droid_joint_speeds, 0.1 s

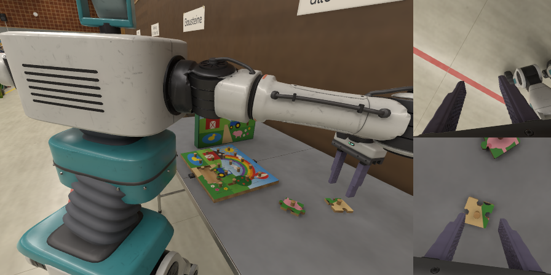R joints 104 100 -111 91 -92 82 -129, 313 -608 74, 1 1 -100, 86 52 1, 58. L joints 95 87 -95 132 90 -90 -142, 313 354 128, 0 0 -100, -12 -99 0, 58. Torso joints 322. Base. Camera -330 -347 458, 88 27 -40, 31 -95 4

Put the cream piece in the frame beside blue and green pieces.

[-0.06, -0.08, -0.03, -0.27, 0.07, -0.09, -0.20, 0.54, 0.00, 0.00, 0.00, 0.00, 0.00, 0.00, 0.00, 0.55, 0.000, 0.000, 0.000, 0.00]
